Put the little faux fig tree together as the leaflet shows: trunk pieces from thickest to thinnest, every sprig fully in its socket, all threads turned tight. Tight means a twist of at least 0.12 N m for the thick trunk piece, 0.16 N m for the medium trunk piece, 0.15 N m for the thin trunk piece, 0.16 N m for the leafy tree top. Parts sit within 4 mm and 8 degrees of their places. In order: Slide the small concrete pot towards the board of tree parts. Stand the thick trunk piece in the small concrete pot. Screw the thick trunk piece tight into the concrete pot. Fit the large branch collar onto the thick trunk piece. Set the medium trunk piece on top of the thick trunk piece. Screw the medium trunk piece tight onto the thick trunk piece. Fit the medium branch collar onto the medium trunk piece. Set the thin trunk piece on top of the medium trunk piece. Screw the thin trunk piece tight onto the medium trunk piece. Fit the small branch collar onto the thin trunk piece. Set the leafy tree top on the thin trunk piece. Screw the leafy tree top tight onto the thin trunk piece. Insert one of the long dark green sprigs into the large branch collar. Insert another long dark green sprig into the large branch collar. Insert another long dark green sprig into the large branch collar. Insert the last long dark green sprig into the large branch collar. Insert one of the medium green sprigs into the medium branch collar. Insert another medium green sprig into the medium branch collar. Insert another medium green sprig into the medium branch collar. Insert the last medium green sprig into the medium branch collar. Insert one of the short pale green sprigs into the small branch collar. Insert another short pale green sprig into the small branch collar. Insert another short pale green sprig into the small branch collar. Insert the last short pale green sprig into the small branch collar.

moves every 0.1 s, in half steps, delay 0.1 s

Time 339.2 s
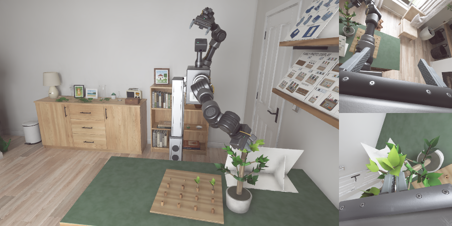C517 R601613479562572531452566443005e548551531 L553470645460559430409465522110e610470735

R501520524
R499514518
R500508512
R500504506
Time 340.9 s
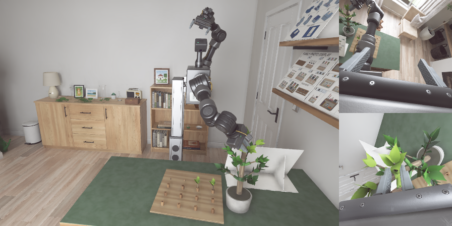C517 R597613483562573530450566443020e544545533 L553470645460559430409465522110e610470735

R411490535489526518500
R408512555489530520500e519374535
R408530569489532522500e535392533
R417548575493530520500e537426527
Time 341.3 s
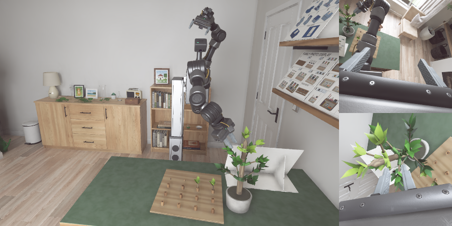C517 R580611488557581515435555448026e542523539 L553470645460559430409465522110e610470735

R423560577493528518500
R429570575492526514500
R433578574494526512500
R439584576494524512500
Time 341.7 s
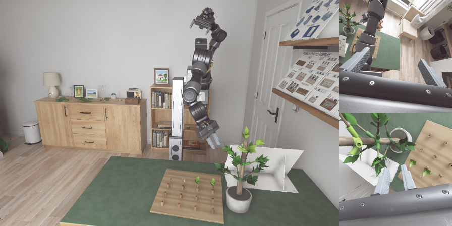C517 R565622504548588498419543461026e548512543 L554470645460559430409465522110e610470735

R449588576492520510500
R456592572488518510500
R462598569488518508500
R466602563486516508500
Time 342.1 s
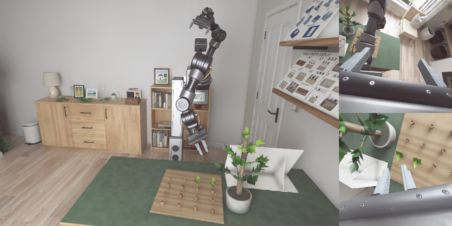C517 R553640519540591486411535472026e547520539 L553470645460559430409465522110e610470735

R472608557482514509500
R480612551476514509500e515658467
R487614542470516509500e523684477
R493612530464516513500
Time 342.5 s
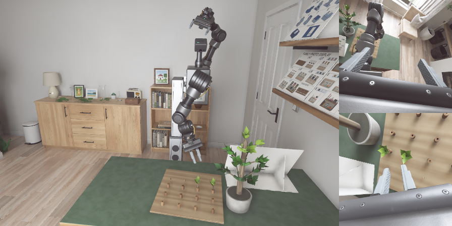C517 R548662531533590471406527477026e546545532 L553470645460559430409465522110e610470735

R501606518457518516500
R506592502455518518500e499664534
R506574488455520518500e499638538
R505552476461518517500
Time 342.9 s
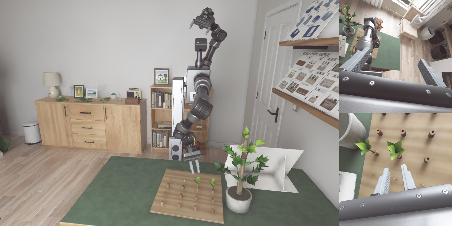C517 R547684535519581445402512483026e549581535 L553470645460559430409465522110e610470735

R507532472472514511500
R507516474484508507500
hold
hold
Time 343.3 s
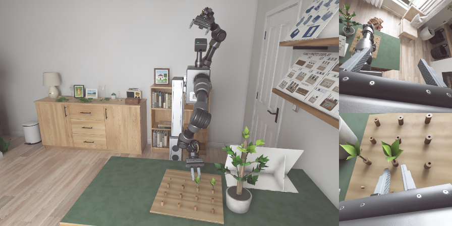C517 R548692530506569428400500492026e549595539 L553470645460559430409465522110e610470735

hold
hold
hold
R502504492
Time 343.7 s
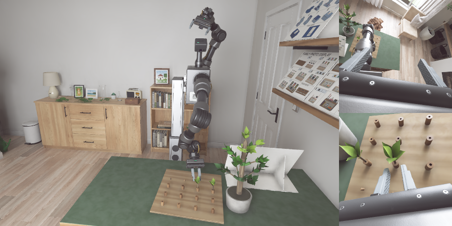C517 R548692530506569428400500492026e550595539 L553470645460559430409465522110e610470735

R501508482
R501512474
R503512472
R501510474
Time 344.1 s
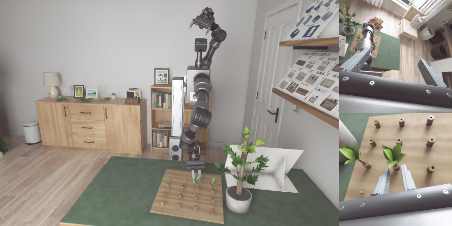C517 R548694527506569428400500492026e550592538 L553470645460559430409465522110e610470735

R501508480
R500506488
R502502494
R500500498
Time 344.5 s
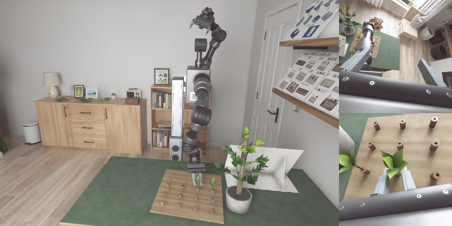C517 R549696522506569428400500492026e550589537 L553470645460559430409465522110e610470735

hold
hold
R500500500500500500474
hold
hold
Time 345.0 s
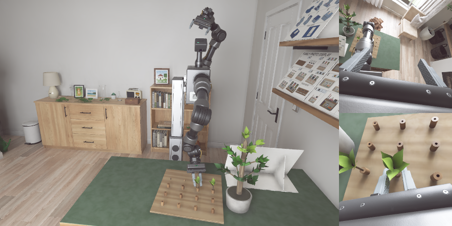C517 R549696522506569428400500492026e550589537 L553470645460559430409465522110e610470735

hold
hold
hold
hold
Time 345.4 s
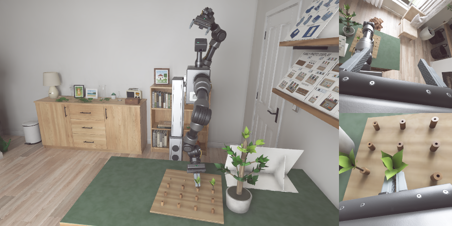C517 R549696522506569428400500492004e550589537 L553470645460559430409465522110e610470735

hold
hold
hold
R500498502
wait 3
R500480502
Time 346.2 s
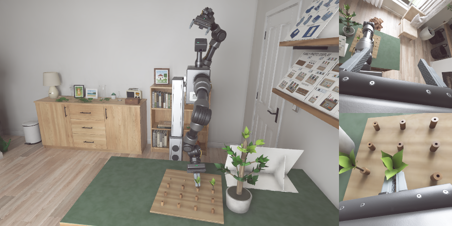C517 R549696522506569428400500492004e550589537 L553470645460559430409465522110e610470735

R500458502
R500438500500502498500
R502426496502504494500
R508408486504510486500
